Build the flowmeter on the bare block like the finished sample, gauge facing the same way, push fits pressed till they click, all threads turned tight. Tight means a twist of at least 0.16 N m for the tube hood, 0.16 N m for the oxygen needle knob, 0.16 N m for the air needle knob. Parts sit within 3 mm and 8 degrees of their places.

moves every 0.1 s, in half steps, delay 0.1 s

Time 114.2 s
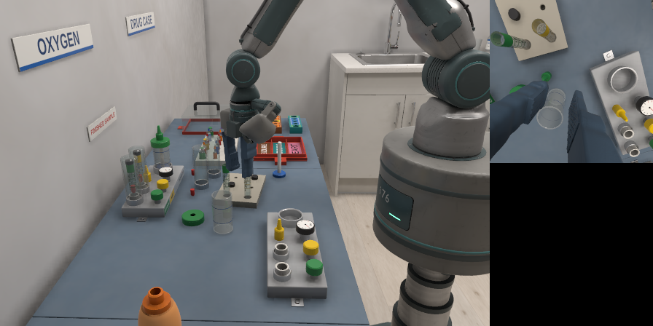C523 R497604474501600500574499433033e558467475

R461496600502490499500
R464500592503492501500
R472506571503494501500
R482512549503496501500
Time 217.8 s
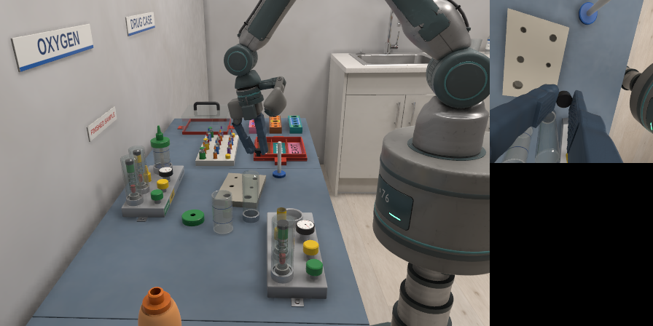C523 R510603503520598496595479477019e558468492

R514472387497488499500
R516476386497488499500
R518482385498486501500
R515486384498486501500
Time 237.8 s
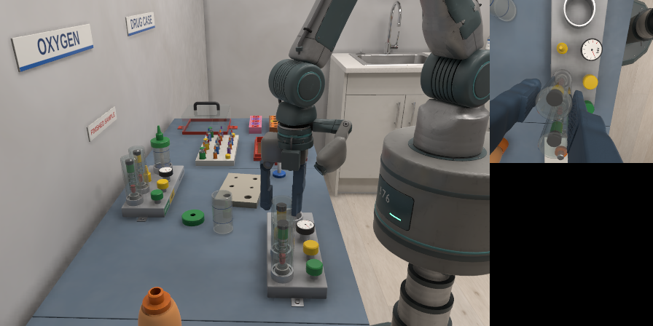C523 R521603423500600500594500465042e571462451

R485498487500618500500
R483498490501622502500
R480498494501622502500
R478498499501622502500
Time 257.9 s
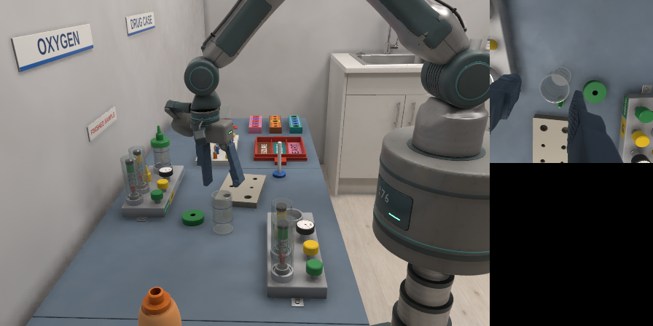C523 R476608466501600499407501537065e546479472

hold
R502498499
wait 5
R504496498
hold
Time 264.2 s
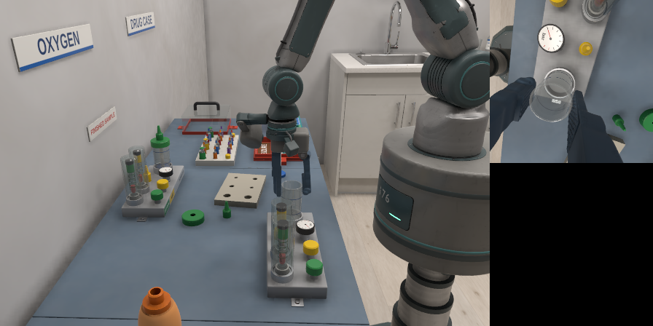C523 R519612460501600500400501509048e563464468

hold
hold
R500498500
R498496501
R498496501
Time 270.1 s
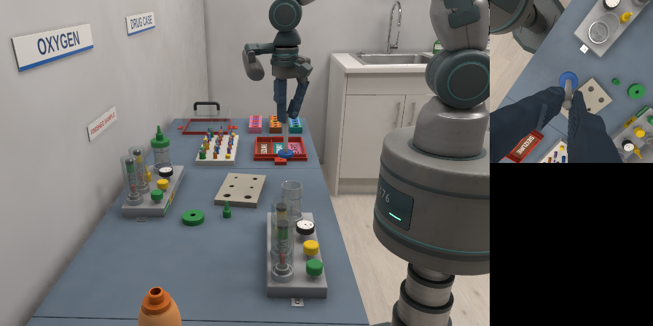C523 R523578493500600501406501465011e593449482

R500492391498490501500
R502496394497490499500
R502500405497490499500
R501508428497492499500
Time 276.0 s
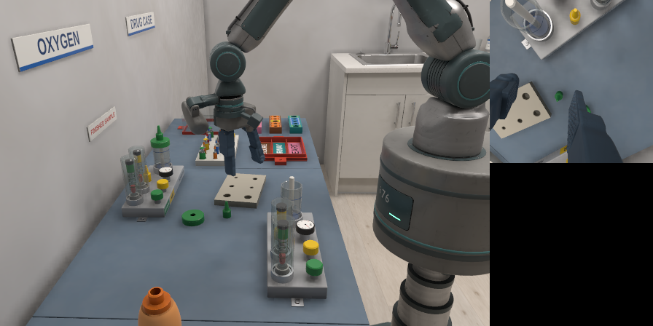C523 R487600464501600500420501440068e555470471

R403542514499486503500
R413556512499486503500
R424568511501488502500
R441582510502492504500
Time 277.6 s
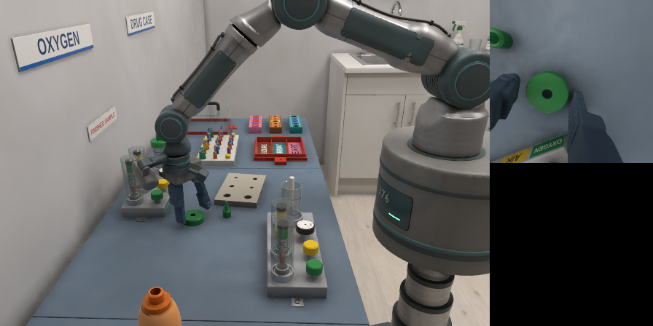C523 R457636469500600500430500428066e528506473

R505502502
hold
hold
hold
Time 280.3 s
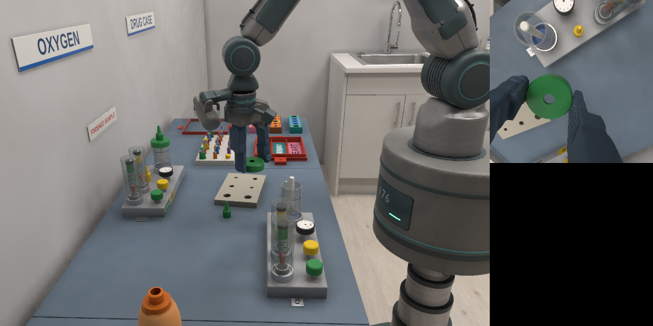C523 R499596460499600500422499438057e565463469

R587496479499508498500
R565504485499506498500
R544512490499504498500
R520510496
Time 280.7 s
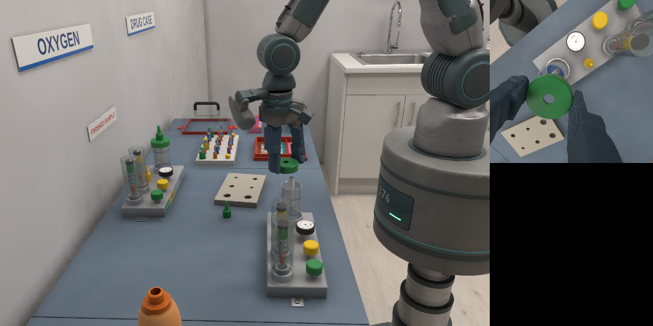C523 R516596456500600500418500442057e575457468

hold
R503498501
hold
hold
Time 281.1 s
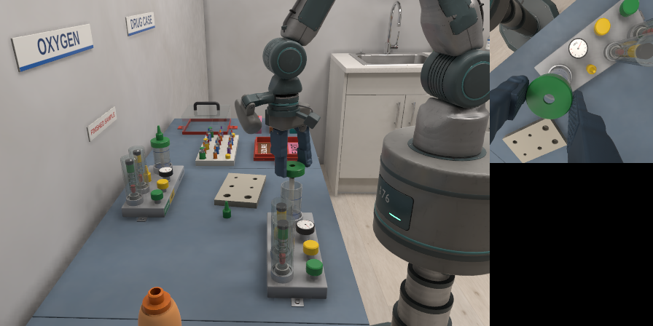C523 R519597456500600500418500443057e575457468

R500502500
R500506500
R501510502
R503510501
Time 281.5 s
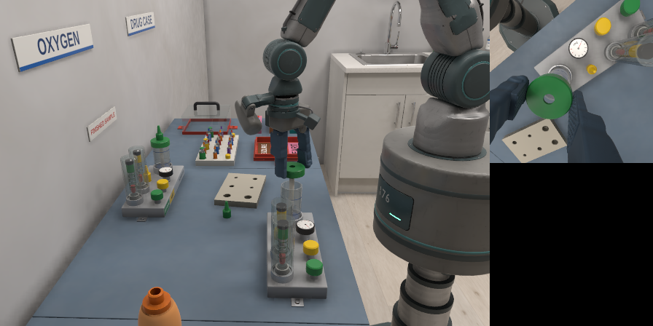C523 R519598456500600500418500443057e574457468

R503510501
R503510501
R503510501
R503508501
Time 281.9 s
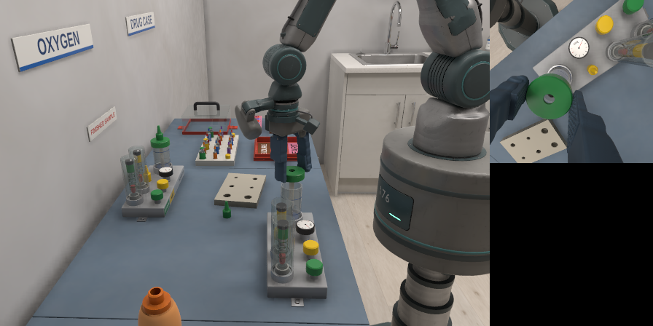C523 R519601456500600500418500443057e572458467

R503508501
R503510501
R502510499
R502510499
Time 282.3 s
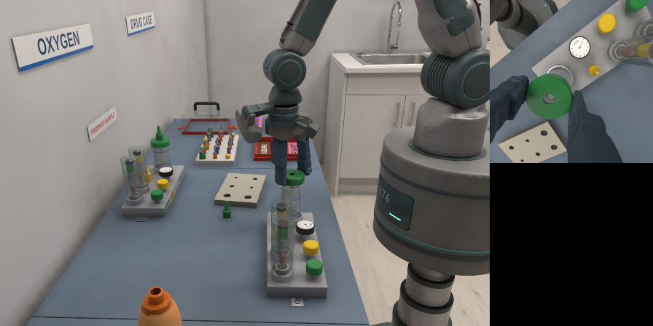C523 R519603456500600500418500443057e570459467

R502508499
R503510501
R503510501
R503510501
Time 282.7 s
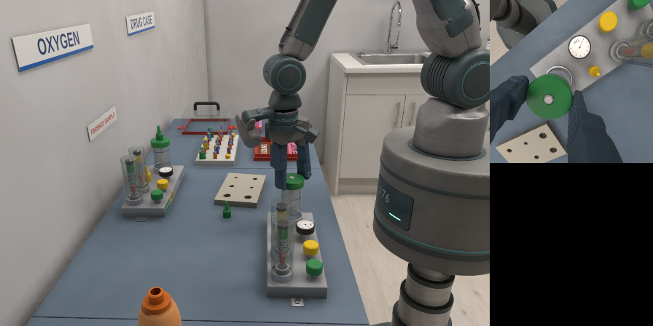C523 R519606456500600500418500443057e569461466

R502510499
R502508499
R503506501
hold
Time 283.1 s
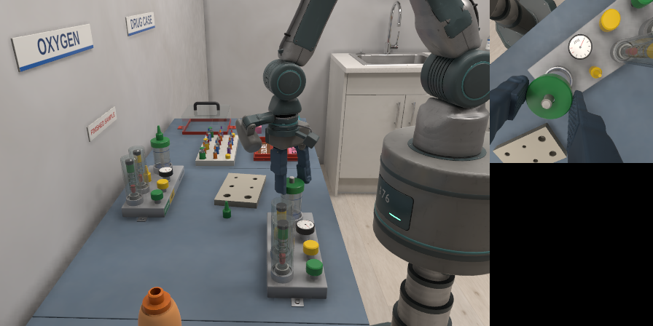C523 R519608456500600500418500443057e567462466

hold
R503506501
R503508501
R502510499
R502512499
R502512499499500503500
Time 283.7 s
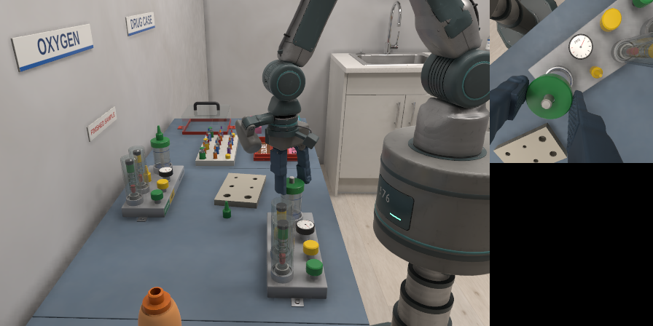C523 R519608456501600500418501443057e566462466

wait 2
R503506501
R503502501
R503496501
R503490501
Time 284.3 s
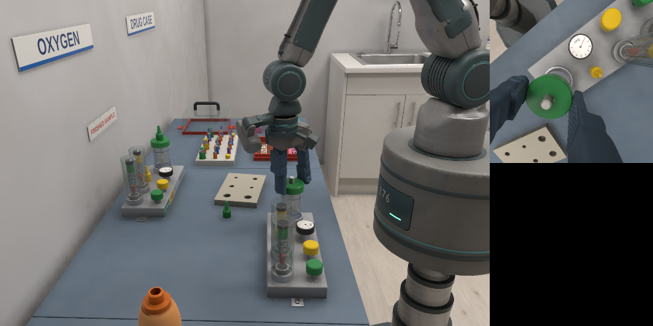C523 R519608456500600500418500443057e566462466

hold
hold
hold
hold
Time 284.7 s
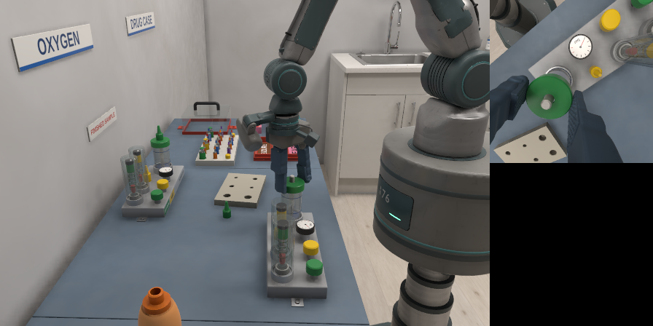C523 R519607456500600500418500443057e567461466

R500500500
R500504500500500500510
hold
hold
hold
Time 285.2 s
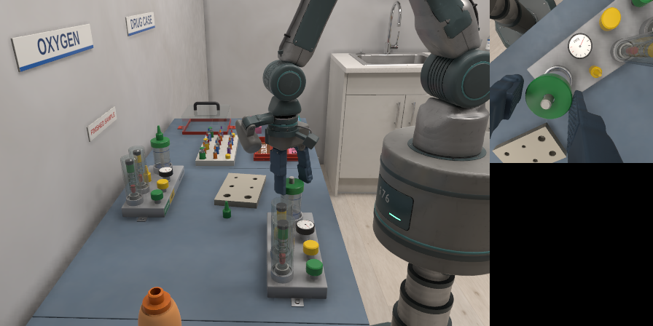C523 R519608456500600500418500443067e566462466

hold
R502498499
R499496498
R499496498
hold
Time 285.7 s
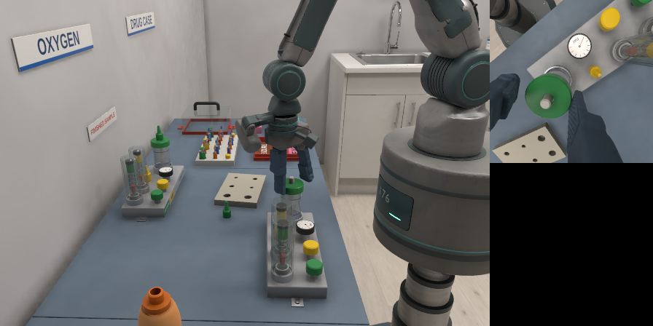C523 R518608456500600500418500443067e566462466

hold
R497472503
R490448507500502500496
R474444516500504500500
R457460527500508500483
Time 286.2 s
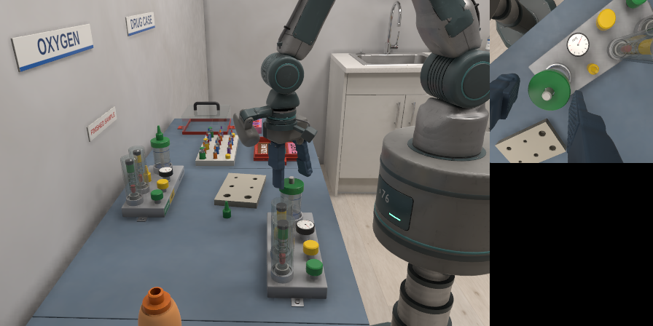C523 R517603456500600500418500443067e570460467

R435482541500510500500
R419498551500512500487
R412512554500514500500
R412524554501514502500
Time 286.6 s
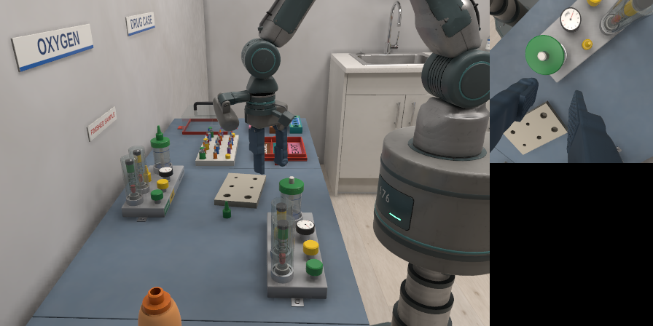C523 R504598464500600500414500449037e566462471

R419540551503512501500
R427556547503510501500
R444574536501508502500
R460584524502506504500
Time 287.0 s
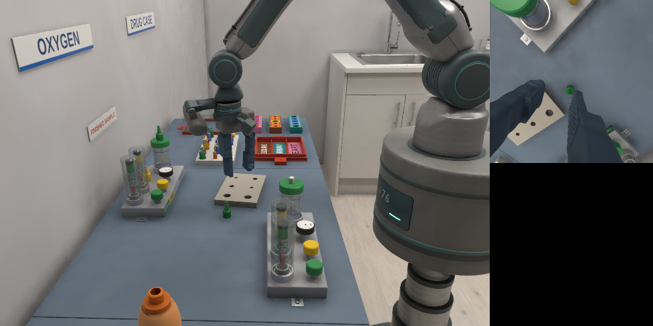C523 R487606474501600500410501457037e552473476

R481574511502504504500
R493556503
R500530500
hold
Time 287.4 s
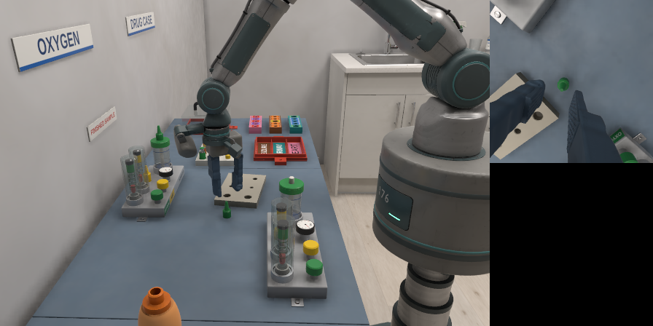C523 R481622478500600500408500460037e541484478

R504498498
hold
R504502498500500500497
R504518498
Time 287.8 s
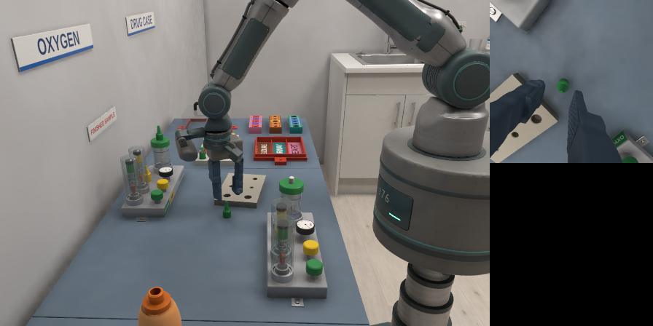C523 R481623478500600500408500460037e541484478

R504534500499500498495
R504546500
R504548500
R504542500
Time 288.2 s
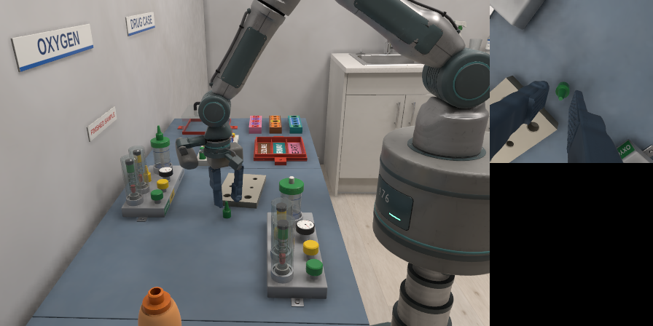C523 R481630478501600500408501460032e538489478

R504534500501500502495
R507518501
hold
R504496500
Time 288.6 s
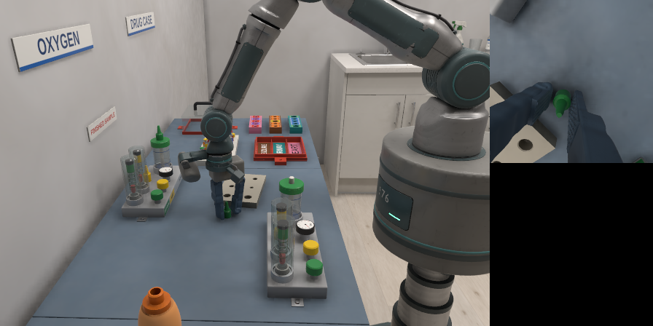C523 R482638478501600500408501460027e534494478

hold
R502498499500500500473
hold
hold
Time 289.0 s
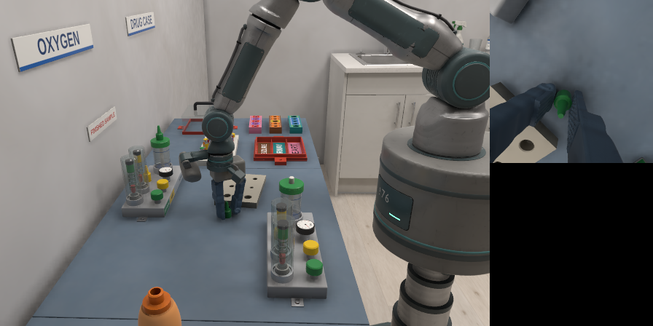C523 R482638479500600500408500460021e534493478

hold
hold
hold
R504464498
R505430498
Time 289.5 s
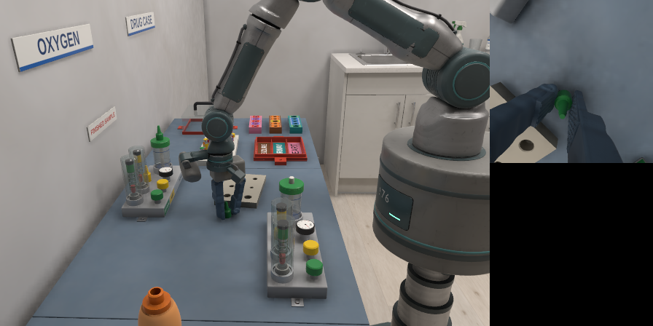C523 R482638479500600500408500460020e534493478

R513400494
R524392490
R536390482
R548398475
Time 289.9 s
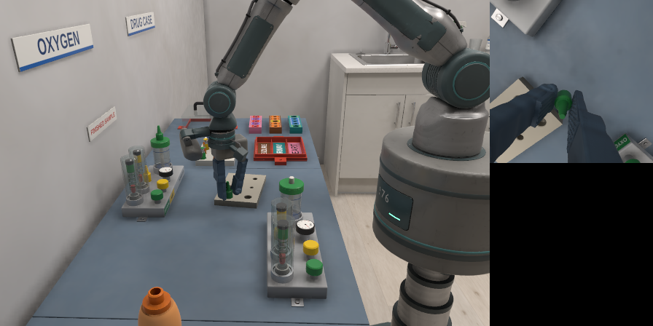C523 R485620478500600500408500460020e544480477

R564410467
R579424461499502498500
R590442456
R597458451
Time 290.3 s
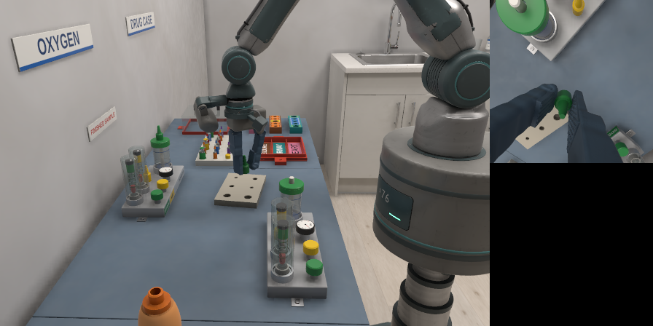C523 R497601471500600500408500460020e561465474

R597474451
R590488456499502498500
R571502467
R545512478
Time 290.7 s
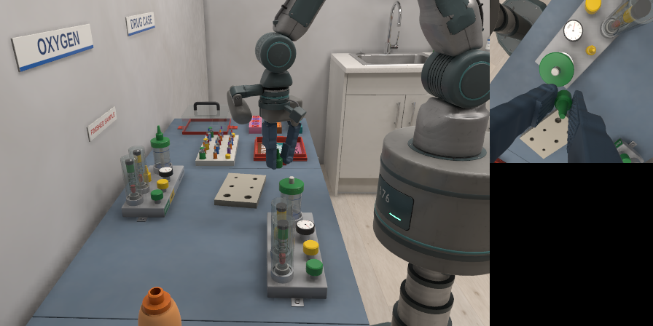C523 R516595462500600500408500461020e575456470

R522510490
R507504497
hold
hold
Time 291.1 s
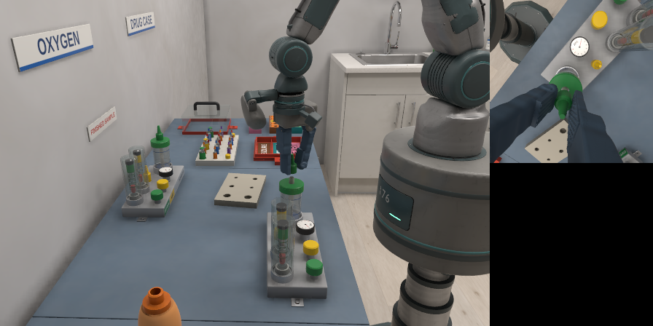C523 R522597459500600500408500462020e577456469

hold
R503502501
R503508501
R503510501
R500510500
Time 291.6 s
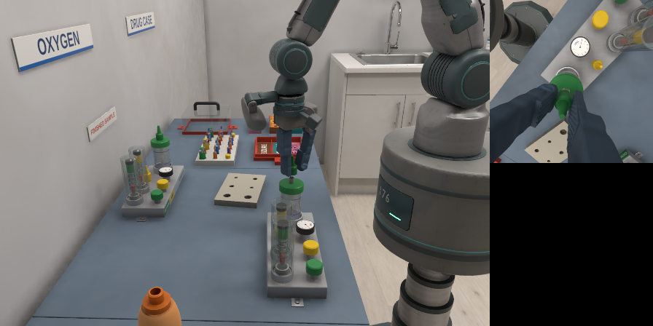C523 R522598459501600500408500462020e576456469

R500510500
R502510499
R503510501
R503510501
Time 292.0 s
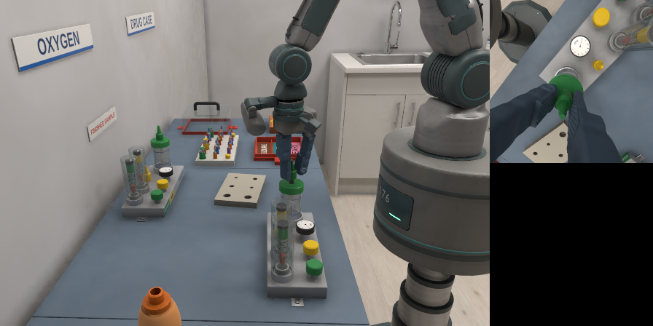C523 R522601459500600500408500462020e574457469

R503510501
R502508499
R502508499
hold
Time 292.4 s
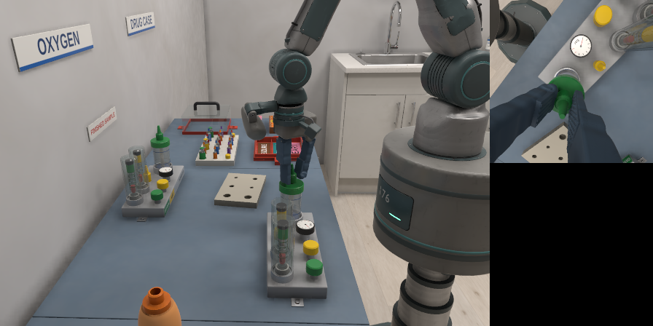C523 R522603459501600500408500462020e572458468

hold
R502498499
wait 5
R503504501
R503508501
R503512501
R503516501
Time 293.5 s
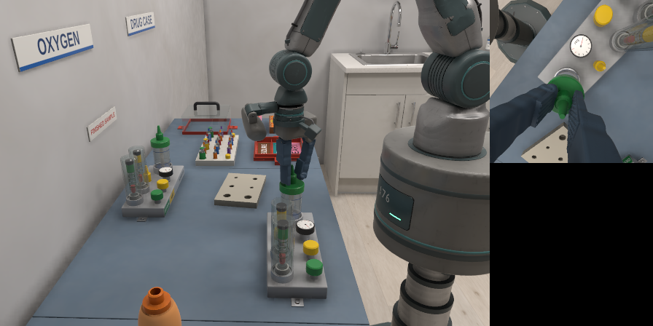C523 R522604459500600500408500462020e572459468

R503520501
R503524501
hold
hold
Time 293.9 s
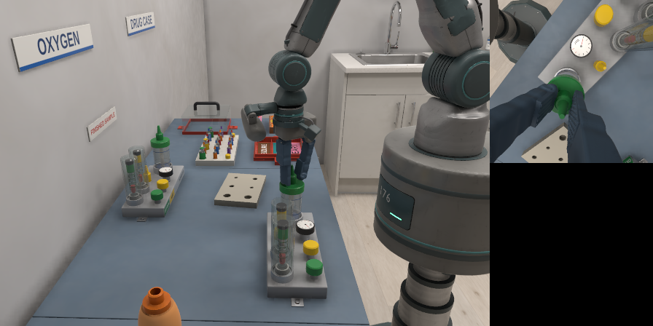C523 R522604459501600500408501462020e571459468

hold
R502514499
R502506499
R502498499
R503492501
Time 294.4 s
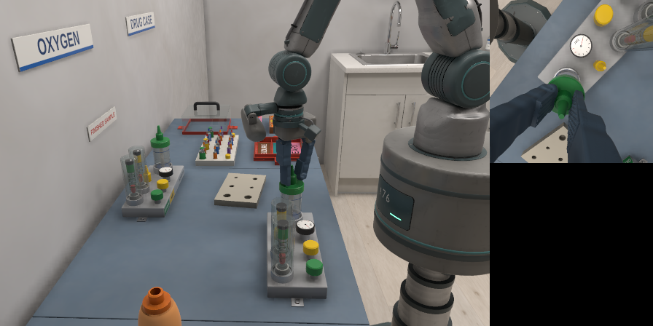C523 R522604459501600500408501462020e571459468

R504490500
hold
hold
hold
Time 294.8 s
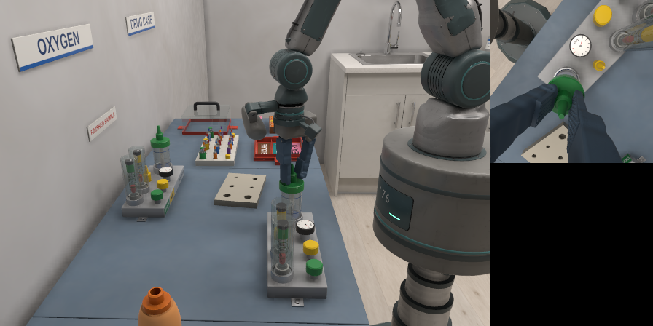C523 R522603459500600500408500462020e572458468

R503502501
R503504501500500500510
hold
R502500499
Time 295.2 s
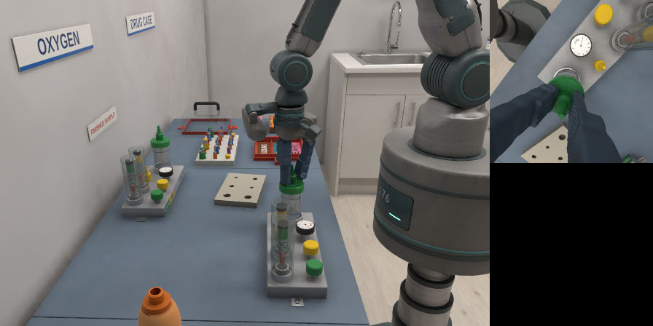C523 R522604459500600500408500462020e572458468

hold
hold
hold
hold
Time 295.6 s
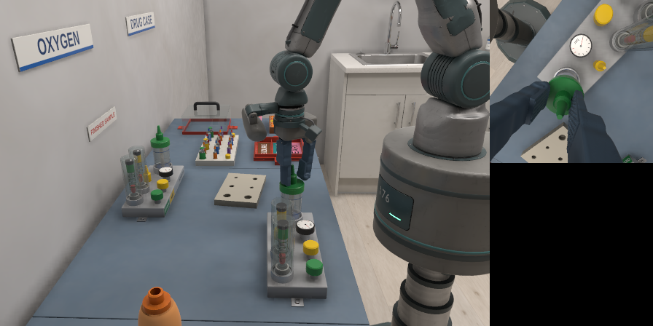C523 R522604459500600500408500462030e572459468

R500496500
R497494499
hold
hold
hold
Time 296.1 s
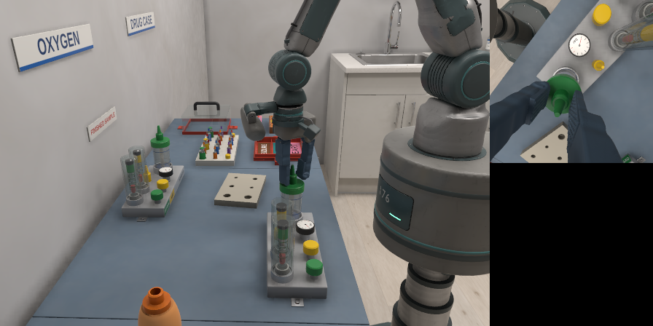C523 R521604459500600500408500462030e572459468

R503472501
R503440501500500500505
R507414501
R512406501500500500521
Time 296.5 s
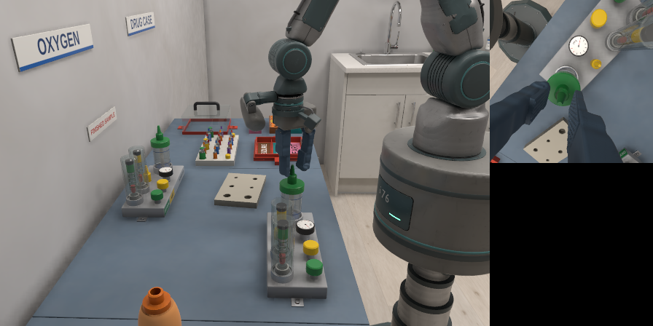C523 R522596459500600500408500462032e576456469

R516404502
R519408505500500500511
R519424505
R517444504
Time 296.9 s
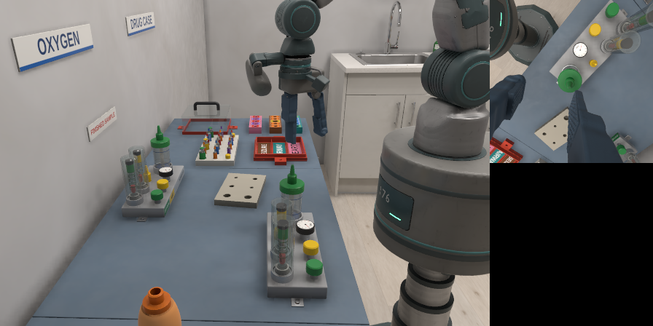C523 R525576459499600500408499462060e593449472

R509470500
R504488500
hold
hold
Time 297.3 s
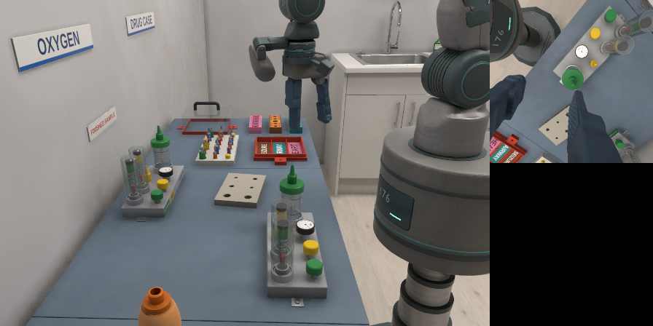C523 R526571459500600500408500462060e600448474

hold
hold
hold
R501500502
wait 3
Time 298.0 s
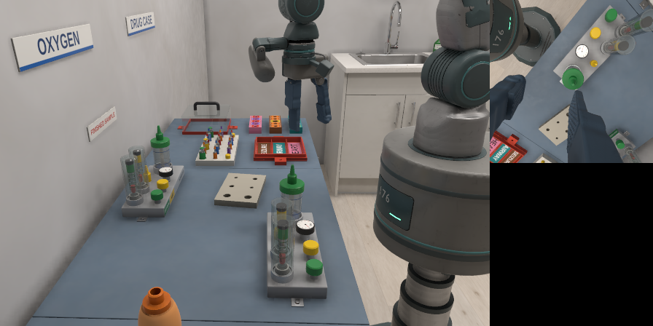C523 R526571460500600500408500462060e600448474

hold
hold
hold
hold
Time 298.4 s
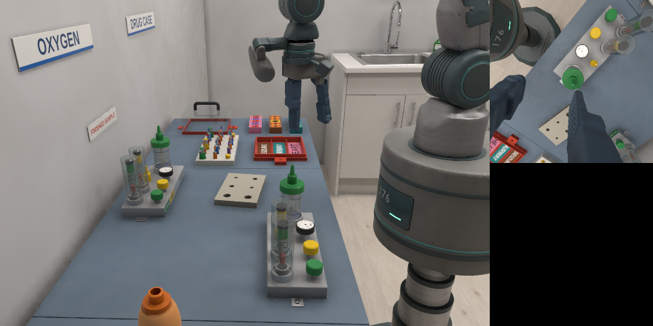C523 R526571460500600500408500462060e600448474

hold
hold
hold
hold
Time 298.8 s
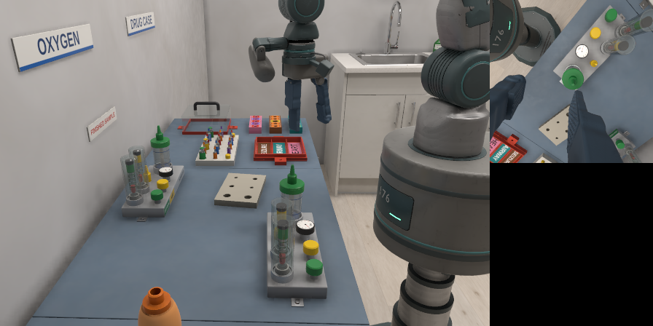C523 R526571460500600500408500462060e600448474

done
